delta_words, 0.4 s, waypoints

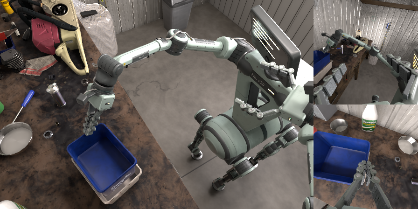R -228 683 367, -38 81 -43, -69 6 73, 2. L 260 478 406, -70 18 69, 59 -39 70, 116. Camera 880, 1 82 57, 100 -1 0

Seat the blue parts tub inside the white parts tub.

R right 1 down 51 near 1 tipaway 1 close 2 L right 0
